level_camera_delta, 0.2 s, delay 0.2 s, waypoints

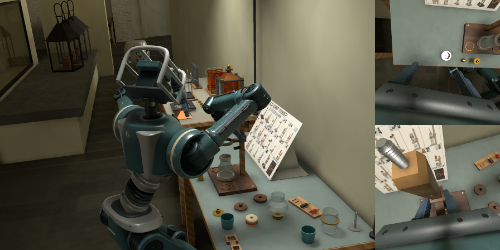R 194 682 1634, 61 79 10, 17 0 -99, 31. L -44 629 1890, 25 97 0, 0 0 -100, 92. Base. Camera 897, -2 35 94, 100 7 0

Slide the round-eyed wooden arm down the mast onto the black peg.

R499523500500500500470 L500500500 B500500500
